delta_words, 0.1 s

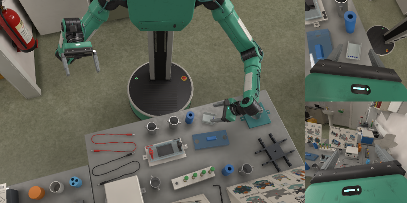R -302 888 573, 28 21 -94, -89 -32 -34, 110. L 297 1265 543, -64 75 16, 24 0 97, 80. Camera 1361, -2 90 44, 100 2 0

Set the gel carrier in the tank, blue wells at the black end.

R right 0 L left 4 down 10
